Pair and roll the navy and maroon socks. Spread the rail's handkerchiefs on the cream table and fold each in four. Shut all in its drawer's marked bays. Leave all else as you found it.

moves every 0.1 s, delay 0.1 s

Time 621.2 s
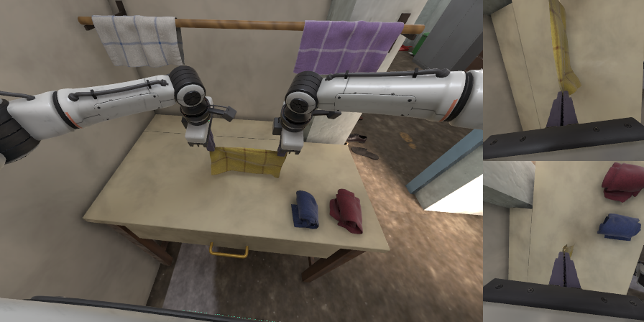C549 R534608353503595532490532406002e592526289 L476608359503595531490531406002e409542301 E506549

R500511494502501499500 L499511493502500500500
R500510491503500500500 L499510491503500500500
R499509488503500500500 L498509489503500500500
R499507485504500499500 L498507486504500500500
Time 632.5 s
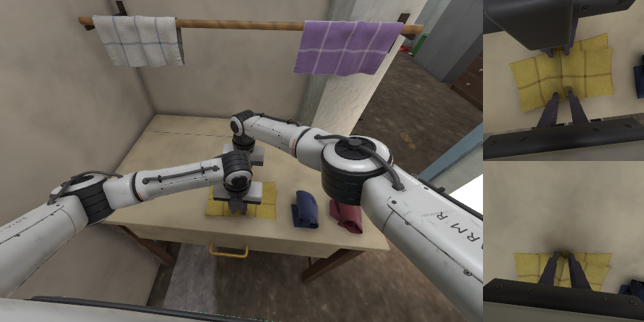C549 R503643346500600492599500489026e543553292 L499643319501599511599500489025e426578294 E506549

R500504500500500501490
R500504499499500500490 L499504500500500500490
L499504500500500500490
R498504499500500501503
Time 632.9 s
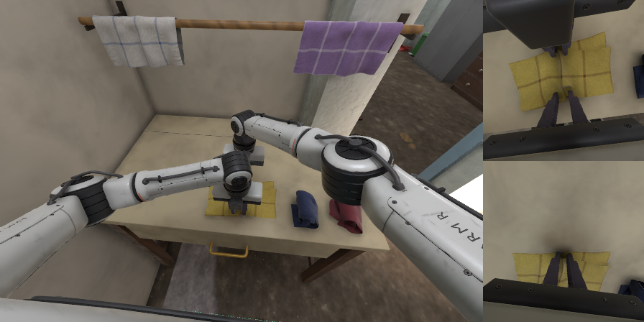C549 R503643346500600491599499489016e544553292 L499643319501599511599500489018e426578294 E506549

hold
R499504499499500500494 L500504500499500500491
R499504499499500500500 L500504500499500500491
L499504500500500499491
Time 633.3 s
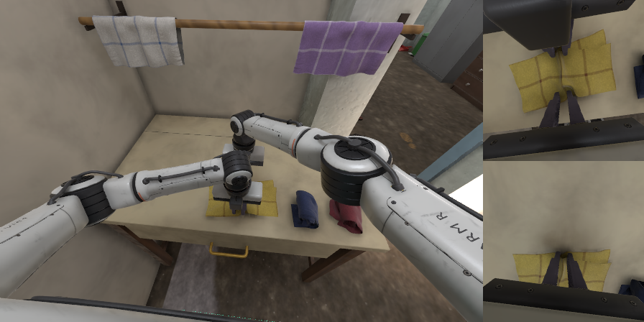C549 R503643346499600492599500488018e543553292 L499643319501599511599501489018e426578294 E506549

L500504500500500499503
hold
hold
R500504500500500501495 L500504500500500500494
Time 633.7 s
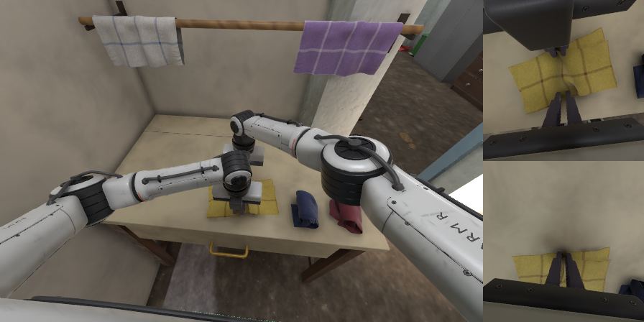C549 R503643346499600492599500488011e543553292 L499643319501599510599500489012e426578294 E506549

R500504500500500501495 L500504500500500500494
L499504500500500500494
L499504500500500500495
hold
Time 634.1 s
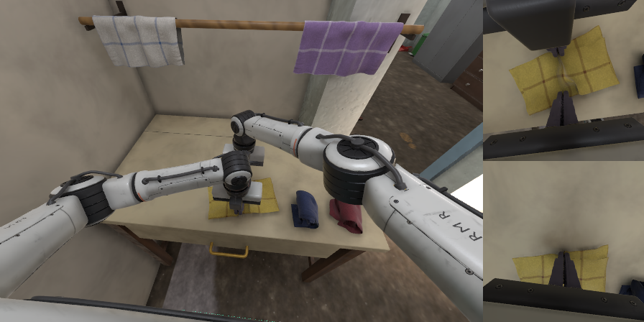C549 R503643346499600492599500488003e544553293 L499643319501599511599500488003e426578294 E506549

hold
hold
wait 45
L500500500499499500500
L500497500499498499507
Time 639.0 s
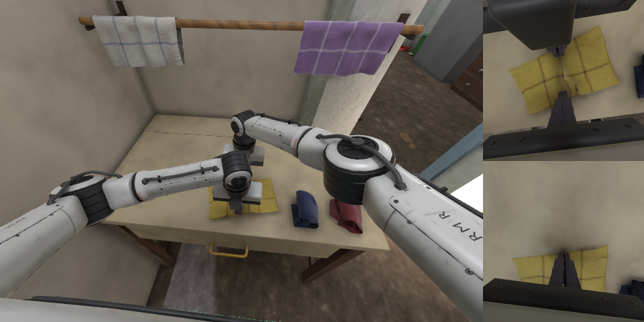C549 R503643346499600492599500488003e544553293 L499643319501599511599500488000e426578294 E506549

L501493500500497499500
L501492500499496500523e501495503
L502492501498495500500
R500504499500500500495 L503493501498494500532
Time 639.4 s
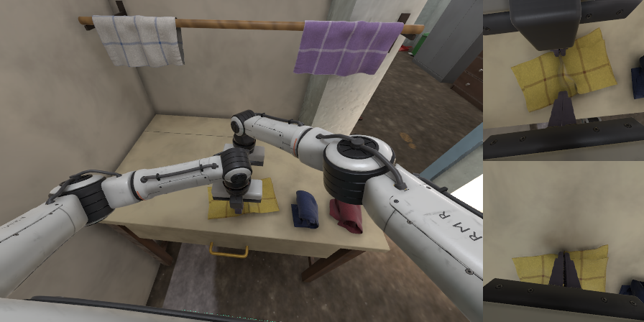C549 R503643346499600492599500488003e544553292 L499640319501600510600500493008e426577294 E506549

L504495501498493500500
L505497502498494500512
L505498502498495500500
R500504500499500500500 L504499502498496500500
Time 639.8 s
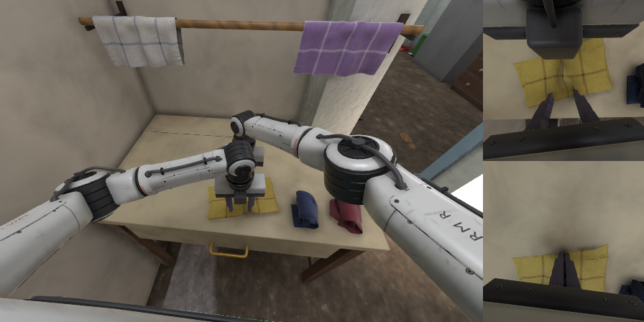C549 R503643346499600492599500488002e545553293 L501638319500600507600500502052e429577295 E506549

L502500501499498500500
hold
hold
hold
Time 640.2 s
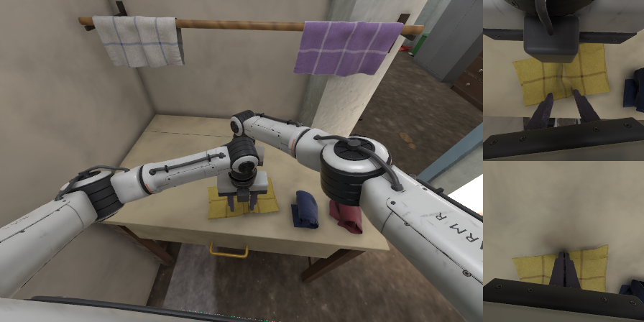C549 R503643346499600492599500488002e543553292 L502637319500600505600500506052e430577296 E506549

hold
L500501501
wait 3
L502504502
L503508504
L502509503500501500500
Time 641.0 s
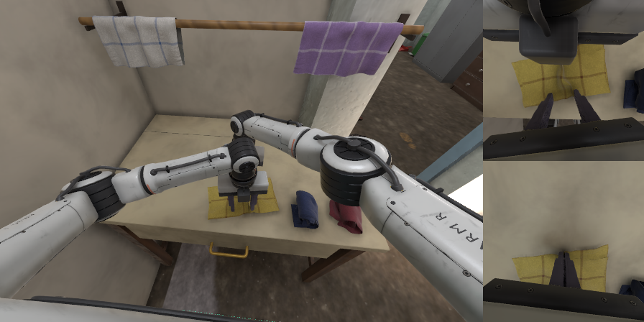C549 R503643346499600492599500488002e543553292 L503639320500600505600500506052e431577296 E506549

L501509502
L501508501
L500506501
L500505501
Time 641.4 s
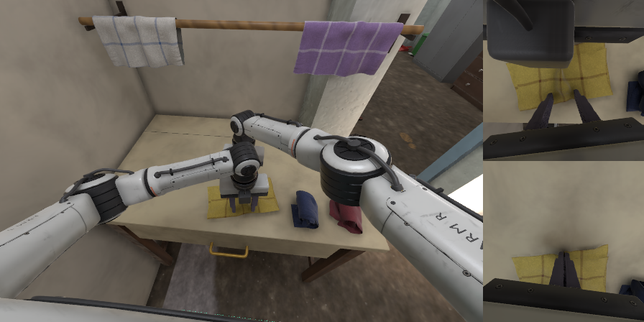C549 R503643346499600492599500488002e543553292 L503642321500600505600500505052e432578295 E506549

L500505501
L500504500
hold
L500504500
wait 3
L500504500500500500490
hold
hold
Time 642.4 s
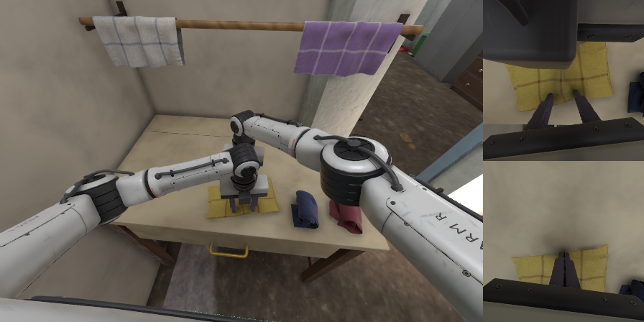C549 R503643346499600492599500488002e543553292 L503643321500600505600500505052e432579295 E506549

hold
hold
hold
L499504500500500500490
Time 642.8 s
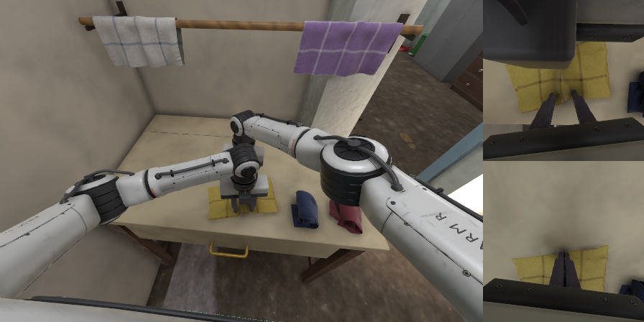C549 R503643346499600492599500488002e543553292 L503643321500600505600499505042e432579295 E506549

hold
L499504500499500501497
hold
L499504500500500500490
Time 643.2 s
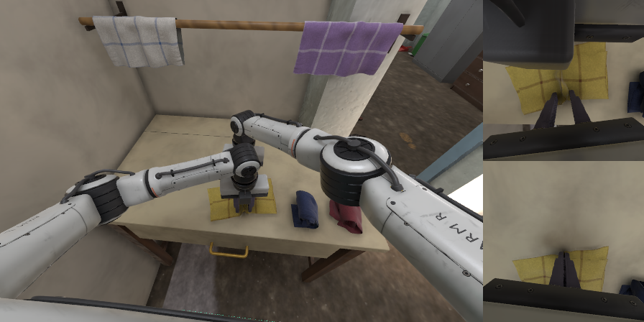C549 R503643346499600492599500488002e543553292 L504643321500600505600500505030e432579295 E506549

L499504500500500500490
hold
hold
L498504500500500501490
hold
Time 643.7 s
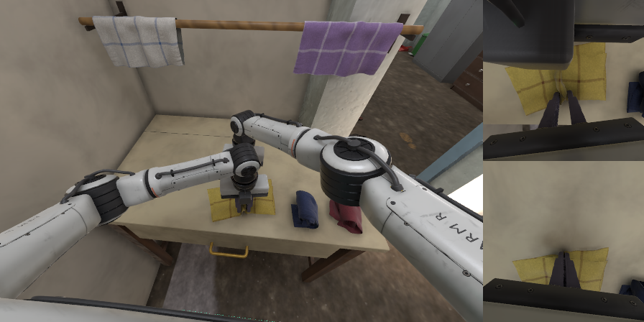C549 R503643346499600492599500488002e543553292 L504643321500600505600499505020e432579295 E506549

L498504500500500500494
L498504500500500500494
L499504500500500501495
L499504500499500501495
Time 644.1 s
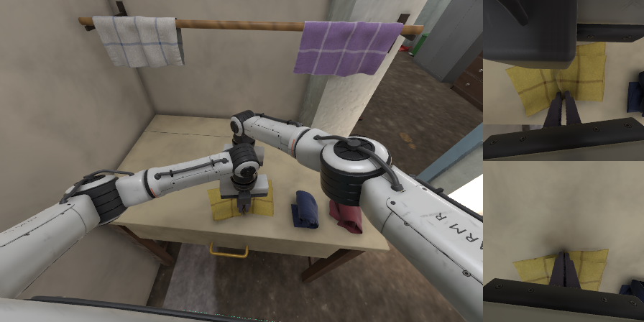C549 R503643346499600492599500488002e543553292 L504643321501600505600499505009e431579295 E506549

hold
hold
hold
R501498499500499500500 L499500500500501501500
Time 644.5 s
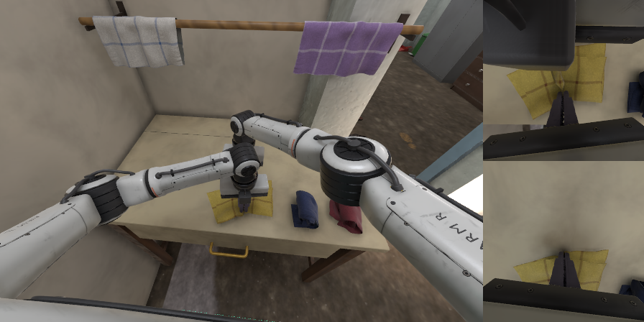C549 R503643346499600492599500488002e543553292 L504643321500600505600499505003e432579295 E506549

R501493499500497500500 L499494499
R501486501500497500500 L500488499501501500500
R500483500499497500500e504486503 L500484500501502500500
R500482500500497501500e506485504 L499483500501502500500e499492506
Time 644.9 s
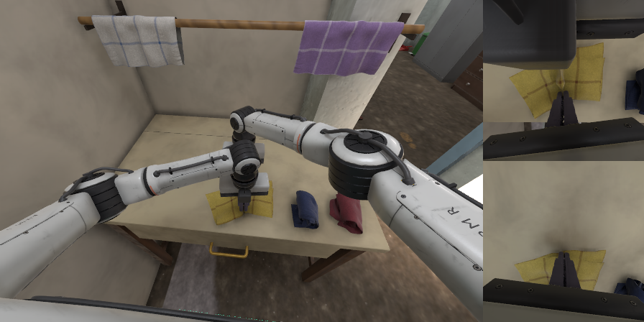C549 R503639346499600492600500492002e546551293 L503639320500600506600500503003e432578295 E506549

R500483500500496501500 L499484500
R501484500500497500500 L500486499501501501500
R501488500499498500500 L500489499
R500493500499498500500 L500493500500501500500
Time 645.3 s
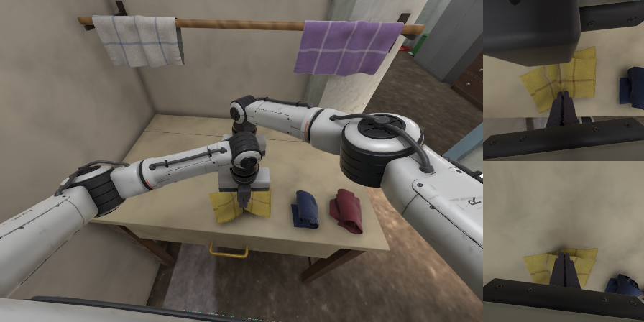C549 R503631346499600491600500497002e549545295 L503633320499600507600501501003e431575297 E506549

R499498500500499500500
hold
hold
hold
hold
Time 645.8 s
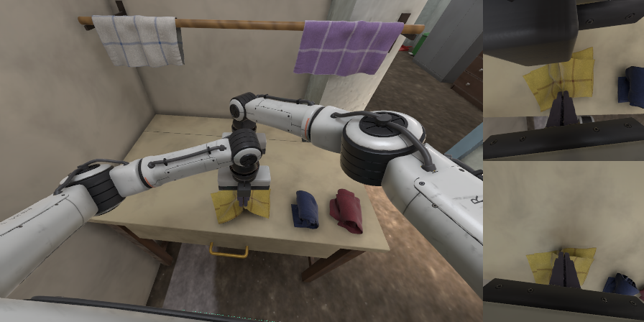C549 R503630345499600491600500498002e549544295 L503631320500600507600500500003e431574297 E506549

hold
L501500499
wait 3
R499503501500499500500 L500504500500499500500
R498506501500498500500 L500508500501499500500
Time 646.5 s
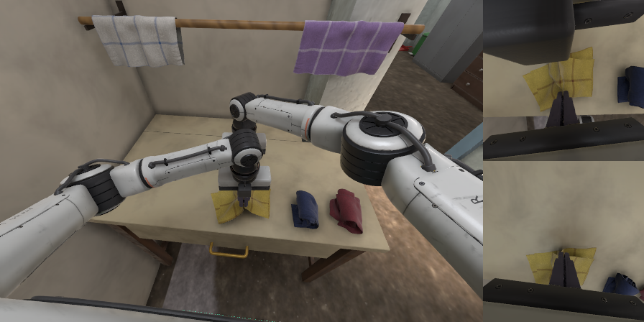C549 R503630345499600491600500498002e549544295 L503631320500600507600500500003e431574297 E506549

R497507500500498500500 L499511500502499500500
R497507500500497500500 L499511500502498500500
R498507500499497499500 L500511500501498500500
R498506500499497499522 L500510500501498500500
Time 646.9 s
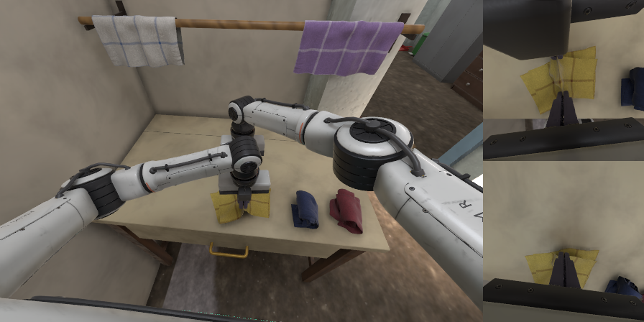C549 R502633345499600490600501501002e546546294 L503635320499600509600500503003e431576296 E506549

R499504500 L500509500
R500503500501499500540 L500507500
L500505500
R500501500500500500500 L500504500
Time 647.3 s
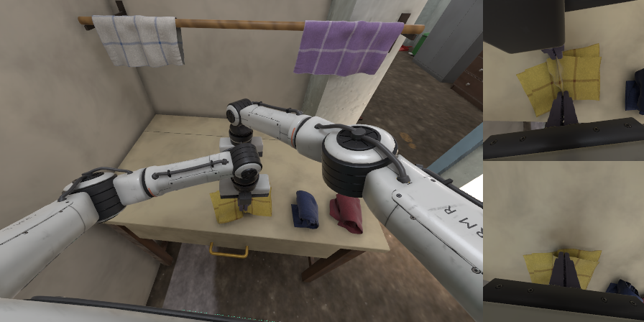C549 R502635345501599490600500504002e543548293 L503639320499599510600500505003e431578295 E506549

hold
hold
hold
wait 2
R500502502503497500515
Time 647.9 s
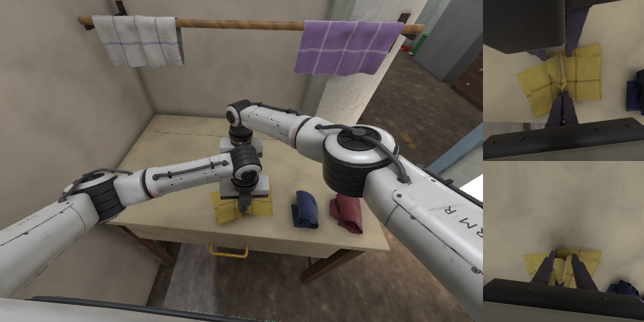C549 R502635345501599490600500504042e543548293 L503640320499599510600500505003e431578295 E506549

R500505503506494500518
R500507502505495501500
R500508501502497501500
R499508500
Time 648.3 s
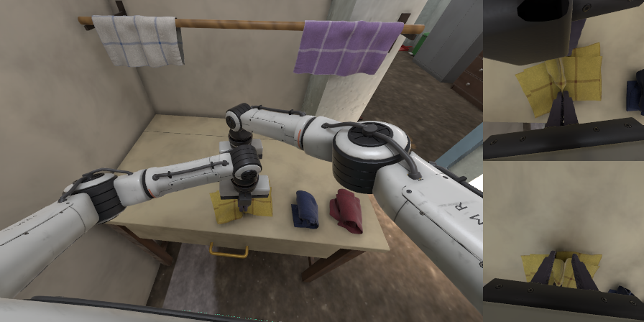C549 R501637346501600495600500510042e547548294 L503640320499599510600500505003e431578295 E506549

R499507500
R500507500
R500507500
R500505500
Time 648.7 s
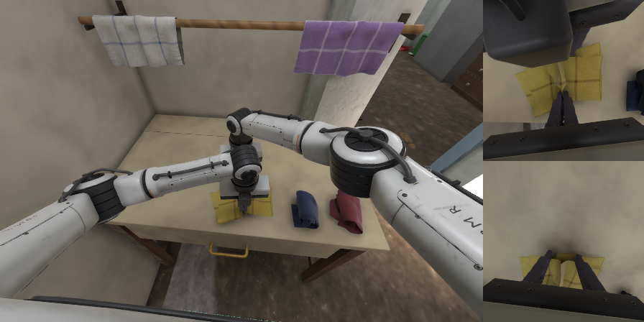C549 R501640346500600496599500511060e546550293 L503640320499599510600500505003e431578295 E506549

R500503500
R500502500
hold
hold
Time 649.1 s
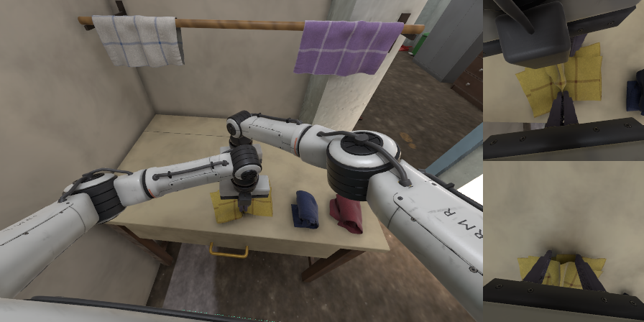C549 R501642346500600496599500511060e545551293 L503640320499599510600500505003e431578295 E506549

hold
R502500500501500500490
R504500501501500500490
R505499501500500500490
R504499500500500500490
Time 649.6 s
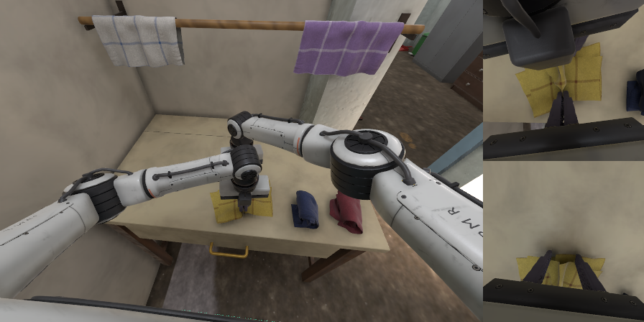C549 R502642346500600497599500511056e547551293 L503640320499599510600500505003e431578295 E506549

R503498500500500500490
R502497501
R501496500
R501496500500500500497
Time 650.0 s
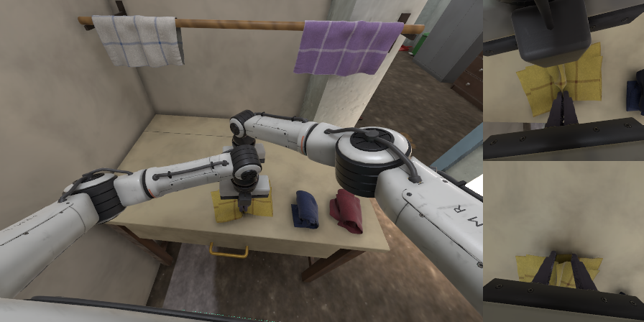C549 R504641346500600497599500511040e549550294 L503640320499599510600500505003e431578295 E506549

R501496500
R501496500500500500497
R502496500
R503496500500500500493
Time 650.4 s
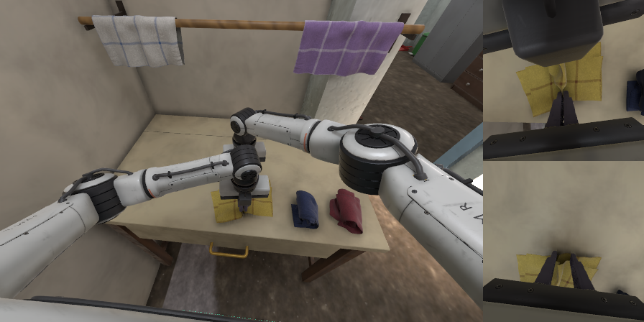C549 R504640346500600497599500511034e550549294 L503640320499599510600500505003e431578295 E506549

R503498501
R503500501e500496501
R502501500
hold
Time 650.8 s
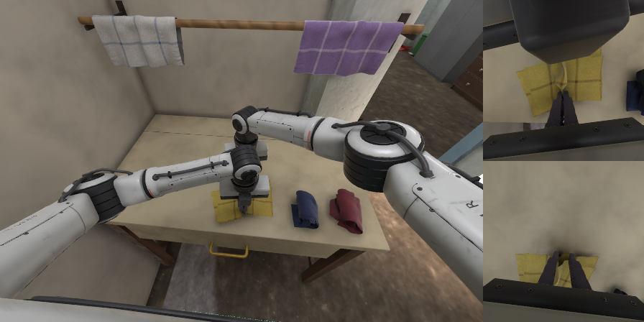C549 R505639347500600497599500511027e551547295 L503640320499599510600500505003e431578295 E506549

hold
R500500497499500500500 L500500500501500500500
R499500495498501500500
R499500494497502499500 L500501500501500500500
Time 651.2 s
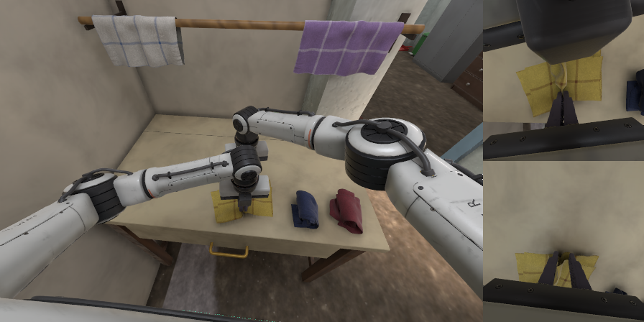C549 R506639346500600496599500511027e552547295 L503640320499599511600500505003e431578295 E506549

R499500493496502499500
R499500493496501500500 L500501500501500500500
R500501495497501500500
R500501497
